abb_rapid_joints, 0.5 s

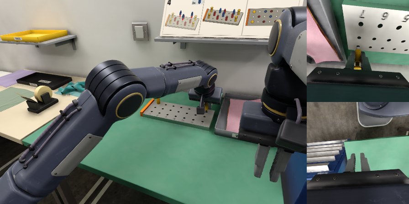R joints 14 -15 21 108 -14 88 7, 285 -255 172, 0 0 -100, 0 100 0, 13. L joints -50 67 -43 53 6 46 27, 678 -81 48, 57 0 -82, 0 100 0, 15. Torso joints 390. Base. Camera 4 -190 451, 77 40 -49, 43 -90 -7
T_ROB_R: MoveAbsJ [14.2,-15.3,21.4,108.3,-14.3,88.2,7.3], vmax, fine, tool0;
T_ROB_R: g_MoveTo 13.2;
T_ROB_L: MoveAbsJ [-49.6,67.1,-43.1,53.2,6.0,45.8,27.1], vmax, fine, tool0;
T_ROB_L: g_MoveTo 14.6;
Set_torso [390.3];
Set_base [0.0,0.0,0.0];

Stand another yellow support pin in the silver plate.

T_ROB_L: MoveAbsJ [-49.5,67.4,-43.0,53.6,6.1,45.1,27.2], vmax, fine, tool0;
T_ROB_L: g_MoveTo 0.0;
Set_base [0.0,-0.2,0.0];
